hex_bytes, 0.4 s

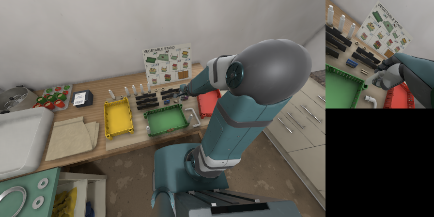R 129 610 479, -1 100 0, -4 0 100, 14, tips 15 33 124, 24 62 125, 6 61 125. Base. Head -4 58. Camera 766, 0 84 54, 100 0 0

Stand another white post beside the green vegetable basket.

7C47F68508017F2821FFE800800800800800800800800800800800800800800
